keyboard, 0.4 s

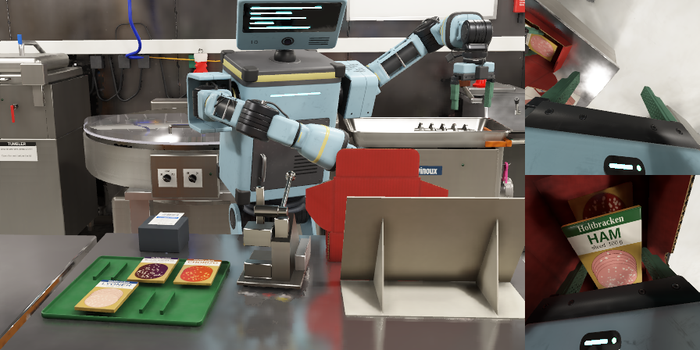R 305 582 1645, 18 98 -1, 6 0 100, 94. L 615 249 1816, 0 100 0, 93 0 38, 110. Base. Camera 1493, 0 24 97, 100 1 0

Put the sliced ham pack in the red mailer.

R> d1 f32 x8
